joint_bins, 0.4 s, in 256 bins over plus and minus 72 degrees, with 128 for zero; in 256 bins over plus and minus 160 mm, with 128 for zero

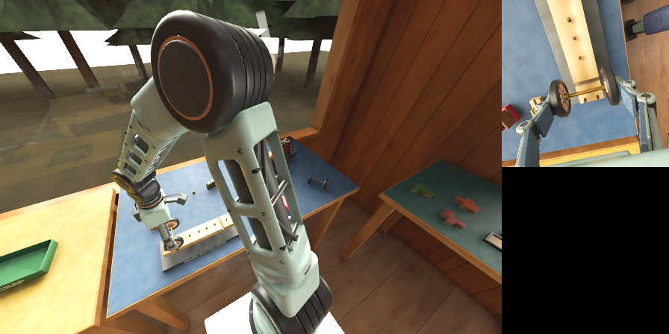R joints -11 20 23 119 -11 43 -50, 383 212 123, 1 0 -100, -100 -1 -1, 93. Torso joints 331. Base. Camera -5 97 676, 68 -34 -65, -45 -89 0

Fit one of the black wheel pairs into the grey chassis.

127 129 128 128 127 127 130 152 128 128 128 128
